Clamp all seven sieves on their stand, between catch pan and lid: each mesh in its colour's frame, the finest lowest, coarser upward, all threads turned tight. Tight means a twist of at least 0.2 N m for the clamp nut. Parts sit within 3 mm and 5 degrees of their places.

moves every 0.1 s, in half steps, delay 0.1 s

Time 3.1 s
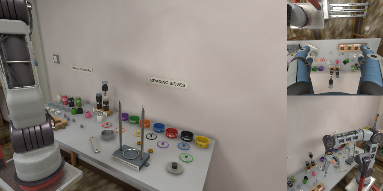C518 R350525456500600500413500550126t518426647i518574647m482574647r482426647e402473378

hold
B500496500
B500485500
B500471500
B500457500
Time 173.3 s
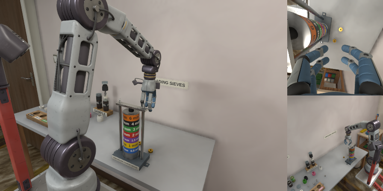C518 R511578444500600499526501597034t519475646i518525646m482525646r482475647e459475375

R523602500501462498500
R522606494500464500500
R521608491500466500500
R522608490501470498500
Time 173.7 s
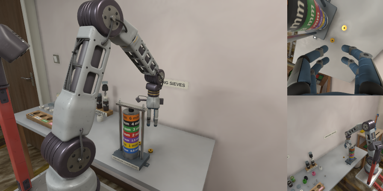C518 R516600444500600499499501600034t519475646i518525646m482525646r482475647e468480385

R520608486501474498500
R517604487500482500500
R510600490500488500500
R506580494
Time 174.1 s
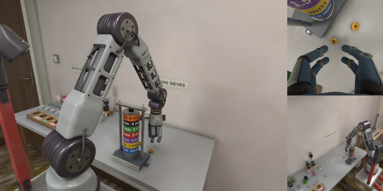C518 R520623441500600499482501598034t519475646i518525646m482525646r482475647e479487396

R501556498
R500530500
hold
hold
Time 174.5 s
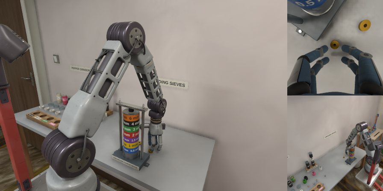C518 R520634441500600500481500598034t519475646i518525646m482525646r482475647e485493402

hold
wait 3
R500512500
R500526500
R499532502
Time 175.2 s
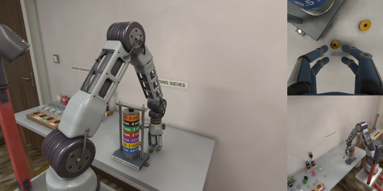C518 R520634441500600500481500598034t519475646i518525646m482525646r482475647e486493403

R498526499
R500516500
hold
R500500500
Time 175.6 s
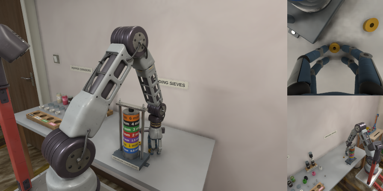C518 R520639441500600500481500598034t519475646i518525646m482525646r482475647e488496405

hold
Rt500501500m500499500r500502500
Rt500504500i500496500m500496500r500505500
Rt500504500i500493500
Rt500504500i500496500m500496500r500505500
Rt500504500i500496500m500496500r500505500
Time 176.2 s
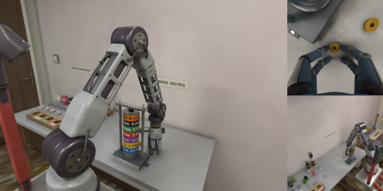C518 R520639441500600500481500598027t519478646i518522646m482522646r482479647e488496405

Rt500502500i500496500m500496500
Rt500499500i500501500m500496500
Rt500503499i500496499m500497499r500504499
R500498500t500508497i500490496m500492497r500509496
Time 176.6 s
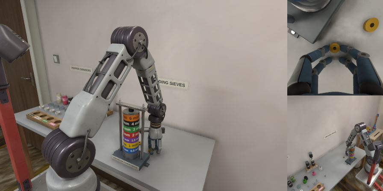C518 R520639441500600500481500598025t519479647i518520646m482517646r482484646e488496405

R500482500t500513496i500484494m500487495r500515494
R500460500i500484494
R502430504500494500500t500512496i500483494m500492497r500508497
R504408509500486500500
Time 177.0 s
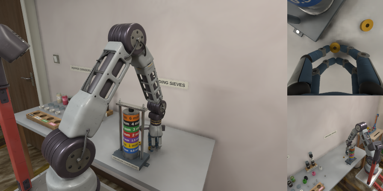C518 R520634441500600500481500598021t519482646i518519646m482508642r482495642e486494403

R508394518500470500500
R510394527500454500500
R509392528502442501500
R504390525502436501500
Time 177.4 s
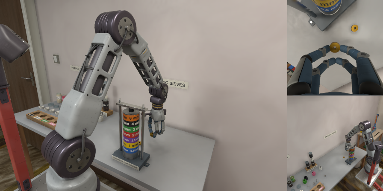C518 R522612445500600500456500590021t519482646i518518646m482507642r482495642e478486394

R495388516500434500500
R486390508500432500500
R475392495500432500500
R466398483500434500500
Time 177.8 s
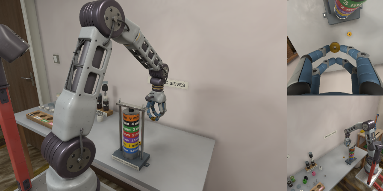C518 R520588448500600501419500559021t519482646i518518646m482507642r482495642e469480386

R461406471500434500500
R458416464499432502500
R458426457499430502500
R458434453500430500500
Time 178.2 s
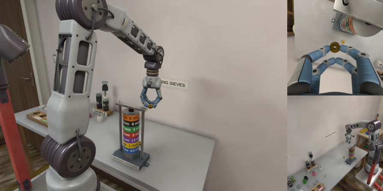C518 R512569441500600501401500513021t519482646i518518646m482507642r482495642e458475373

R459442447500430500500
R460448445498432499500
R464458449497438501500
R469470457499446502500
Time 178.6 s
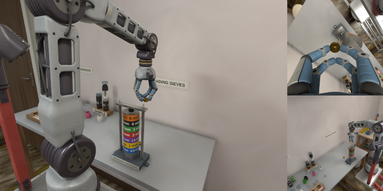C518 R503557430501600500407501464021t519482646i518518646m482507642r482495642e448473359

R479488469500462500500t500510497i500486496m500498500r500502500
R488500481500478500500t500506498i500491497m500503501r500497501
R495504493t500505499i500493498m500504502r500496502
hold
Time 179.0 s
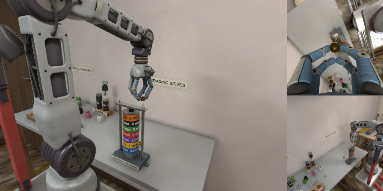C518 R499555424500600500418500442021t519481647i518519646m482509643r482493643e442473352

hold
Rt500506498m500501500
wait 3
R501502498
R503504495
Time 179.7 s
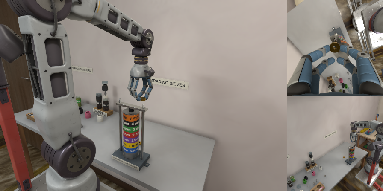C518 R499555424500600500418500442022t519481647i518519646m482512644r482491644e442473352

R504506493
R504506493
R502508492
R501508494
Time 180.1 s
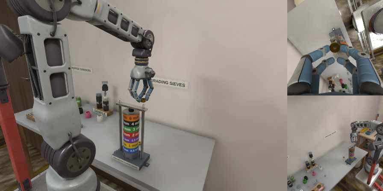C518 R500556423500600500418500442022t519481647i518519646m482512644r482491644e442473352

R503510495
R502512497
R501512498
R500510500
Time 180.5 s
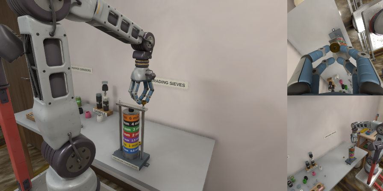C518 R500558422500600500418500442022t519481647i518519646m482512644r482491644e442473352

R500510500
R500512500
R500512500
R500512500
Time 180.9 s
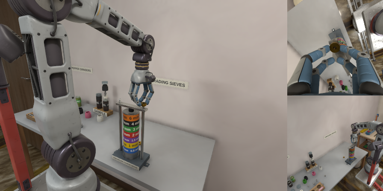C518 R500561422500600500418500442022t519481647i518519646m482512644r482491644e442473352

R500510500
hold
R500500500t500507497i500490497m500498499r500501499
Ri500489497m500497499r500502499
hold
